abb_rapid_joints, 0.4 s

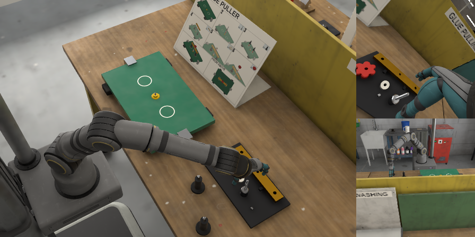R joints 55 33 17 77 19 42 -48, 511 -322 121, 0 0 -100, 100 -10 0, 81, tips 13 -10 103, 18 89 104, 3 89 105. Torso joints 507. Base. Camera 30 -715 1176, 31 52 -79, 86 -51 0
MoveAbsJ [54.9,33.4,16.9,77.1,18.7,41.8,-48.2], vmax, fine, tool0;
g_MoveTo 80.6;
Set_thumb [12.7,-10.1,103.4];
Set_index [17.8,88.6,104.4];
Set_middle [3.4,89.5,105.3];
Set_torso [507.1];
Set_base [0.0,0.0,0.0];

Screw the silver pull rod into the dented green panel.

MoveAbsJ [56.0,36.8,18.1,80.9,20.0,35.3,-51.9], vmax, fine, tool0;
g_MoveTo 51.5;
Set_thumb [12.8,8.4,104.3];
Set_index [17.7,70.4,105.4];
Set_middle [3.5,71.0,105.3];
Set_base [0.1,0.0,0.0];
